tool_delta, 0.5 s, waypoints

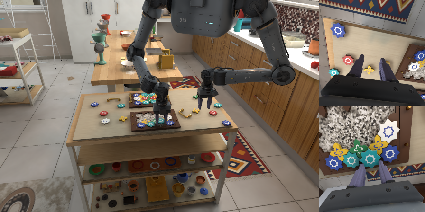R 25 728 1032, 0 100 0, 99 0 16, 39. L 284 669 1116, 0 100 0, -99 0 -16, 45. Base. Camera 785, 1 51 86, 100 -2 0

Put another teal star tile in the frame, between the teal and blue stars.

R498500517500500499495 L500500500500500500500 B500500500
